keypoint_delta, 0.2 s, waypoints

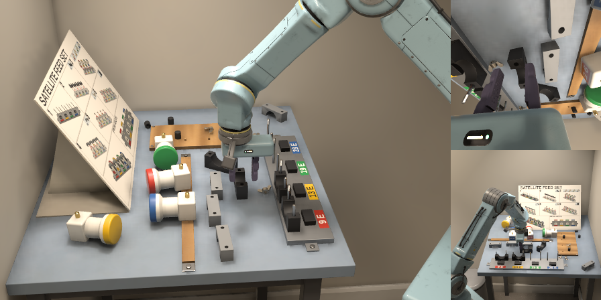R 17 635 1008, 0 100 0, -100 0 -7, 35. Base. Camera 692, 0 49 87, 100 1 0

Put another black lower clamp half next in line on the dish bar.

R501520500501499499501499499 B500500500
